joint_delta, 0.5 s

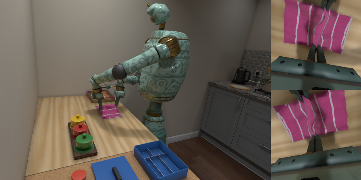R joints 13 12 -54 106 51 -119 79, 303 -39 54, 13 4 -99, 29 -96 0, 2. L joints 62 3 -95 57 105 -85 -81, 420 2 49, -21 -7 -98, -33 95 0, 8. Torso joints 448. Base. Camera 351 1154 537, -15 -95 -28, -99 12 10

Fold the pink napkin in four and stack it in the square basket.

R494501511547520447514500 L523519503553516476544497 B500500500
